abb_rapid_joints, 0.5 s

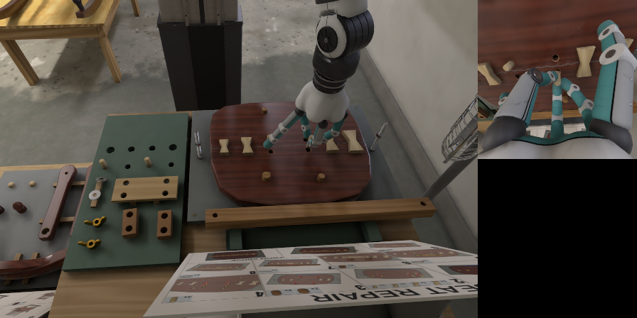R joints -30 52 100 -1 28 3, 515 266 931, 0 -1 -100, 88 47 0, 7, tips 0 -11 146, 90 -29 144, 7 9 147, -7 9 147, -99 -32 140. Torso joints 868. Base. Camera 958 70 1435, -61 4 -79, 6 100 1
MoveAbsJ [-30.4,51.7,100.3,-0.7,28.0,2.8], vmax, fine, tool0;
g_MoveTo 6.9;
Set_thumb [0.0,-11.5,146.0];
Set_index [90.1,-29.1,144.4];
Set_middle [7.0,9.4,146.7];
Set_ring [-6.7,8.9,146.7];
Set_little [-99.5,-32.4,140.3];
Set_torso [867.5];
Set_base [0.0,0.0,0.0];

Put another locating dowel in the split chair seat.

MoveAbsJ [-29.8,52.2,100.4,1.2,26.6,0.5], vmax, fine, tool0;
g_MoveTo 0.0;
Set_thumb [0.0,-1.8,140.2];
Set_index [89.9,-29.0,144.5];
Set_middle [1.2,1.6,141.4];
Set_ring [-0.4,1.1,141.3];
Set_little [-99.4,-32.3,140.8];
